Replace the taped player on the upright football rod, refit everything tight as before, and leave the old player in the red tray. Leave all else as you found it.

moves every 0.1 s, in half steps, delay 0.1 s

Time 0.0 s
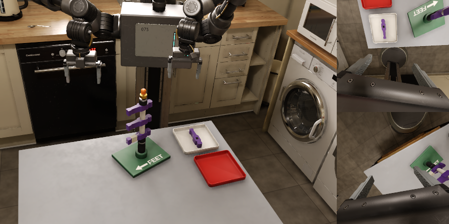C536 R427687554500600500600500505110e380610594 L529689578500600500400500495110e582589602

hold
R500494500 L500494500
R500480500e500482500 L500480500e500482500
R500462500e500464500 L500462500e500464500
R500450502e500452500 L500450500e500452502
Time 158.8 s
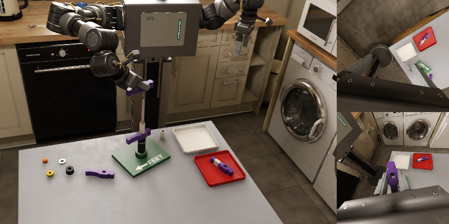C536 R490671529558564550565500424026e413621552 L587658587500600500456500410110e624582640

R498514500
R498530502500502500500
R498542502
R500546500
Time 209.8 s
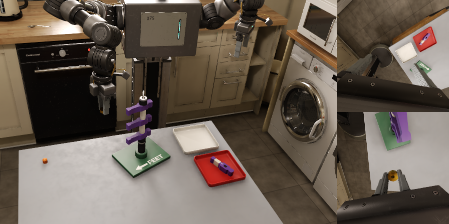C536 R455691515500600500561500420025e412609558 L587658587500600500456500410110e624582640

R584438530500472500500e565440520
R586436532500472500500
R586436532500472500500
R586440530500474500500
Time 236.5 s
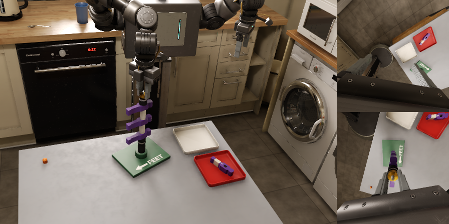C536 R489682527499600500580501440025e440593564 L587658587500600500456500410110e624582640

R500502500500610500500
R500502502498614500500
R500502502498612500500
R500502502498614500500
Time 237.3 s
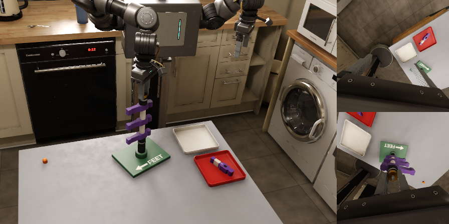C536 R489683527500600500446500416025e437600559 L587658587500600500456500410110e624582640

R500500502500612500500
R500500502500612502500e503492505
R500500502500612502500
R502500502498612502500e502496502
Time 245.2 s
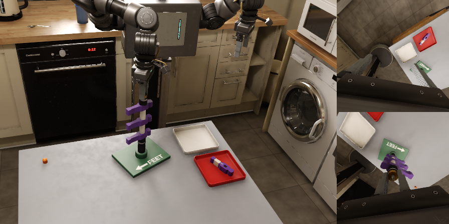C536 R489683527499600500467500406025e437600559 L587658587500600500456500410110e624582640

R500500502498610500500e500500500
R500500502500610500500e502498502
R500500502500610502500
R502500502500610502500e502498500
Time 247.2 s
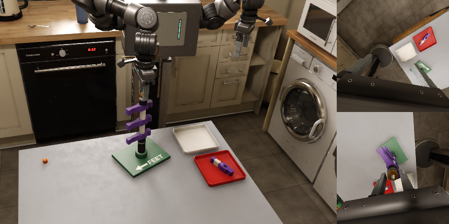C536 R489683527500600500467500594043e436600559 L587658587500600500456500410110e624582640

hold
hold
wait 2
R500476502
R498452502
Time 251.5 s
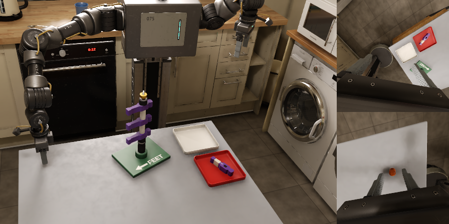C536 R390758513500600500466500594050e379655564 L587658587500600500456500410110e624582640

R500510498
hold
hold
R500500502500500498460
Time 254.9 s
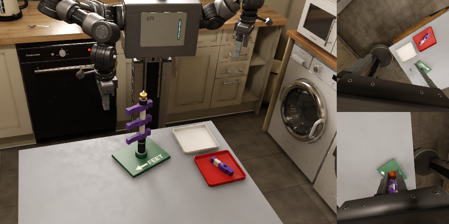C536 R456693524500600500466500594018e408608560 L587658587500600500456500410110e624582640

R588430508e581442513
R588428508e582446517
R588432508
R582450509
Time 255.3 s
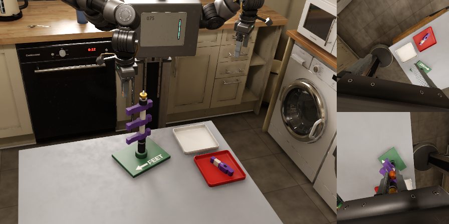C536 R474679526500600500466500594018e424597562 L587658587500600500456500410110e624582640

R572472507e565480510
R546498505e543488508
R522512502e522496504
R506512501e504502499
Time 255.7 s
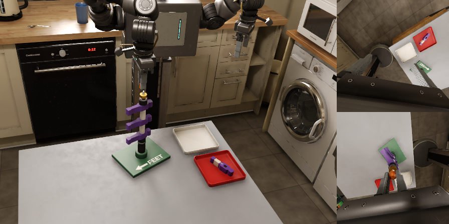C536 R488672527500600500466500594018e437592564 L588658587500600500456500410110e624582640

Re500500498
R498502500
hold
hold
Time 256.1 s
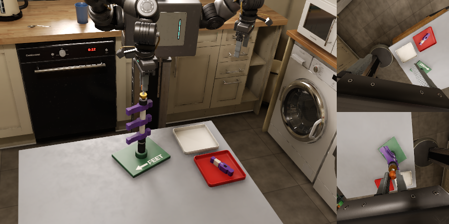C536 R489673527500600500467500594018e438592564 L587658587500600500456500410110e624582640

R498508500
R496518499
R498524500
R500524500
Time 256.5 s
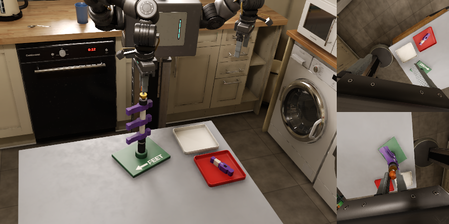C536 R488675527500600500466500594018e437593563 L587658587500600500456500410110e624582640

R500522500
R500520500
R500526500
R500532500
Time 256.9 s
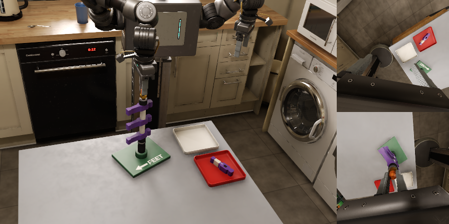C536 R488678527500600499467501594018e437595562 L587658588500600500456500410110e624582640

hold
R498530500
hold
hold
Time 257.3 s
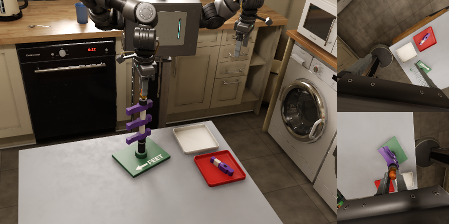C536 R489679527501600499467501594018e436596562 L587658588500600500456500410110e624582640

hold
R498516500
R498508500
R498504500
R498498500
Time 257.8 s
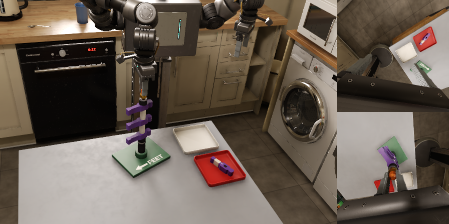C536 R489679527501600500467500594018e437596562 L587658588500600500456500410110e624582640

hold
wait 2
R498498500500500500532
hold
hold
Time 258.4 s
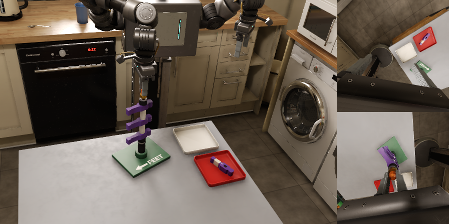C536 R489679527501600500466500594018e436596562 L587658587500600500456500410110e624582640

hold
hold
hold
hold
hold
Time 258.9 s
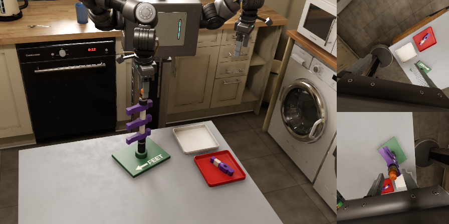C536 R488679527500600500466500594050e436596562 L587658587500600500456500410110e624582640

R500480500
R500458500
R502434500
R500424502e518458536
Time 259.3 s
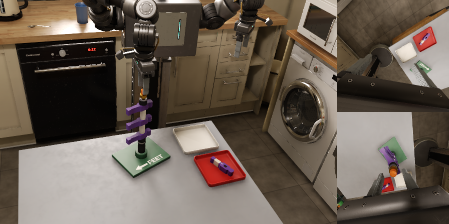C536 R488673527501600500466500594050e437593563 L587658587500600500456500410110e624582640

R500424502
R500434502
R500452500
R500470498
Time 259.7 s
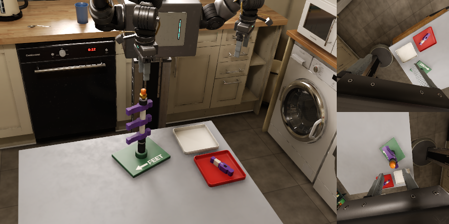C536 R489659527501600500466500594050e440586570 L587658588500600500456500410110e624582640

hold
R500496500
hold
hold
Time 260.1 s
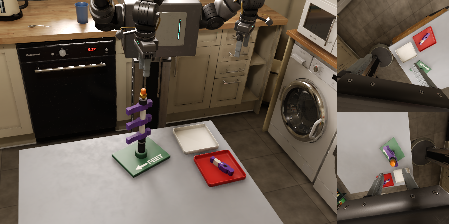C536 R488656527500600500466500594050e442584572 L587658587500600500456500410110e624582640

hold
hold
hold
hold
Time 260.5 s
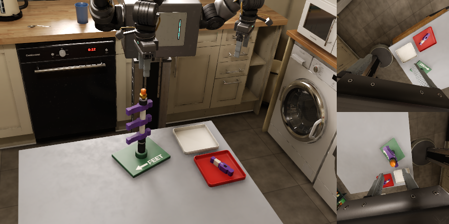C536 R488656527500600500466500594050e442584572 L587658587500600500456500410110e624582640

hold
hold
hold
hold
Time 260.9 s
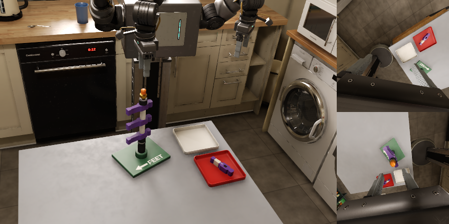C536 R488656527500600500466500594050e442584572 L587658587500600500456500410110e624582640

done
